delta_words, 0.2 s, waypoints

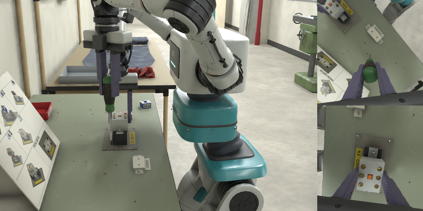R -135 462 1254, 0 100 0, -100 0 -8, 56. L -134 283 992, 0 100 -1, 88 -1 -48, 29. Base. Camera 538, 0 31 95, 100 -1 0

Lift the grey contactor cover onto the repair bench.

R up 15 close 7 L right 0 close 10 B500500500
